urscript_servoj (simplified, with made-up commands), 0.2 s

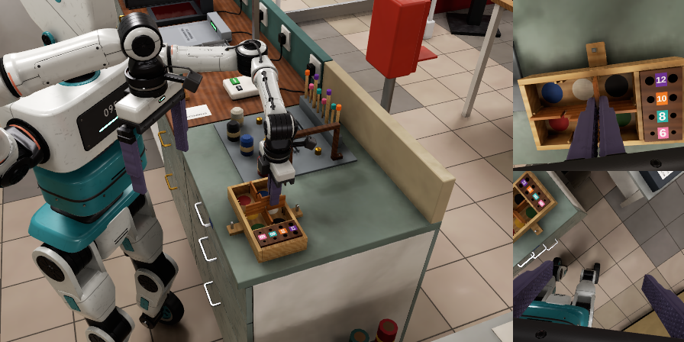R joints 152 25 -123 82 -37 100 -135, 410 -158 422, 0 0 -100, 0 -100 0, 128. L joints 91 32 -96 87 93 -91 -78, 493 175 85, -8 7 -99, 73 -68 -10, 4. Torso joints 399. Base. Camera 905 -733 1024, -35 68 -64, 89 45 -1
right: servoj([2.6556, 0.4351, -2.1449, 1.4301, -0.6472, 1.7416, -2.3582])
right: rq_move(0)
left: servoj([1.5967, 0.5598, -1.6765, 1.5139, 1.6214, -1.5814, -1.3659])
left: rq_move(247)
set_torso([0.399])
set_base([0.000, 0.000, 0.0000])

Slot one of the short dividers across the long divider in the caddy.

right: servoj([2.6551, 0.4360, -2.1454, 1.4299, -0.6478, 1.7415, -2.3593])
left: servoj([1.5936, 0.5481, -1.6755, 1.5015, 1.6203, -1.5799, -1.3666])
left: rq_move(255)
set_base([0.000, 0.000, -0.0002])
